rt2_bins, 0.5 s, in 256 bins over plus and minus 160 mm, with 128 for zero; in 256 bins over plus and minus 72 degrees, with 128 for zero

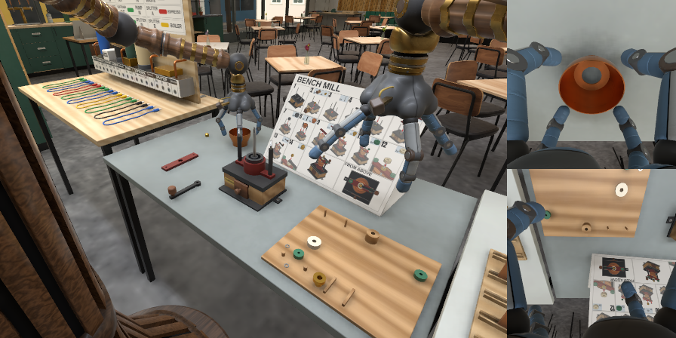R 500 -369 1049, 0 0 -100, 71 71 0, 162, tips 0 -92 179, 146 0 157, 0 90 179, -146 0 158. L 737 290 841, 0 0 -100, -70 71 0, 115, tips 0 67 179, 67 0 179, 0 -67 179, -67 0 179. Base. Camera -72 -517 1343, 64 57 -52, 67 -74 0

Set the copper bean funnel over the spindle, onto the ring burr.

0 128 128 128 128 128 128 86 128 138 128 128 128 128 128 114 128 128 128 128 128 128 125 128 128 128 105 128 128 128 128 128 128 128 128 128 128 128 128 128 128 128
